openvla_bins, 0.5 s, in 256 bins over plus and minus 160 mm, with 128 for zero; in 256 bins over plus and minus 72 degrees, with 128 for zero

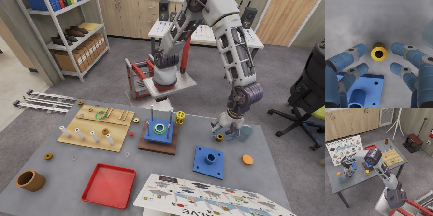R 277 123 684, -4 68 73, 99 15 -8, 37, tips 18 -26 146, 18 27 146, -18 26 146, -18 -26 146. Base. Camera 1422, 4 -68 -73

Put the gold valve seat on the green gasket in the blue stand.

128 137 137 128 128 128 56 128 131 127 128 122 127 128 122 127 128 134 127 128 128 128
